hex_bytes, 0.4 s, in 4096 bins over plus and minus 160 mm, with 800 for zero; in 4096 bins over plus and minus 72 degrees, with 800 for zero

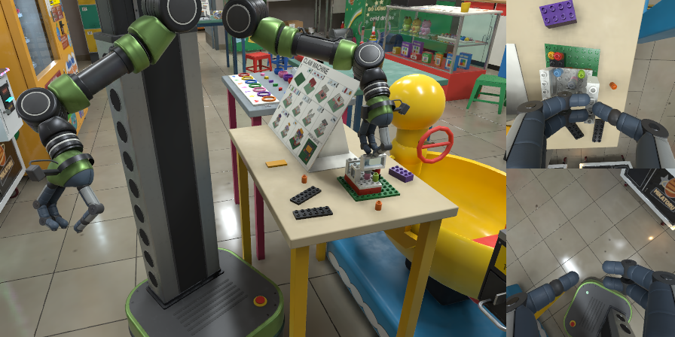R -367 422 575, -9 91 -41, -95 4 30, 30, tips 0 -24 130, 12 23 131, -12 23 131. L 295 421 862, 1 100 -6, 19 -6 -98, 3, tips 0 11 130, 12 -9 130, -12 -9 130. Base. Camera 542, -2 46 89, 100 3 0

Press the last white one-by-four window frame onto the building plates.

800800800800800800C2E80080080080080080080080080080D7EE97F80F7FC7FFFFF800800800800800800800800800800800800
